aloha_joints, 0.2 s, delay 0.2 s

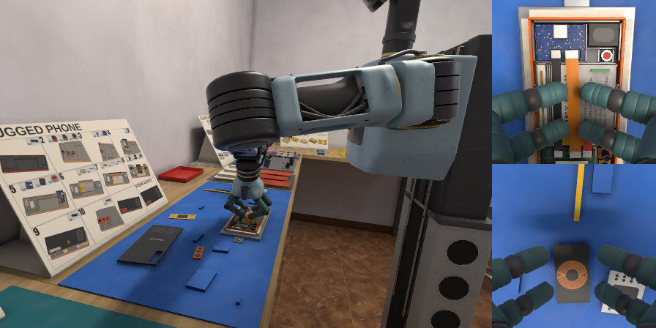R joints 93 66 -115 126 -117 63 -30, 426 -235 39, 26 3 -97, 11 -99 0, 35, tips 19 -26 110, 19 25 110, -19 26 110, -19 -26 110. L joints 81 28 -105 111 -102 58 -97, 370 -11 17, -1 -29 -96, -100 3 0, 9, tips 19 12 109, 19 -12 109, -19 -12 109, -19 12 109. Torso joints 655. Base. Camera 238 708 326, 20 -96 -21, -97 -21 6
[1.422, 0.496, -1.840, 1.940, -1.788, 1.013, -1.685, 0.08, 0.019, 0.012, 0.109, 0.019, -0.012, 0.109, -0.019, -0.012, 0.109, -0.019, 0.012, 0.109, 1.621, 1.159, -2.005, 2.194, -2.034, 1.104, -0.515, 0.31, 0.019, -0.026, 0.110, 0.019, 0.025, 0.110, -0.019, 0.026, 0.110, -0.019, -0.026, 0.110, 0.655, 0.000, 0.000, 0.000]

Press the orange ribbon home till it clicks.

[1.425, 0.446, -1.825, 1.915, -1.780, 1.027, -1.662, 0.08, 0.019, 0.012, 0.109, 0.019, -0.013, 0.109, -0.019, -0.013, 0.109, -0.019, 0.012, 0.109, 1.621, 1.159, -2.005, 2.194, -2.034, 1.104, -0.515, 0.32, 0.019, -0.026, 0.110, 0.019, 0.026, 0.110, -0.019, 0.025, 0.110, -0.019, -0.026, 0.111, 0.655, 0.000, 0.000, 0.000]
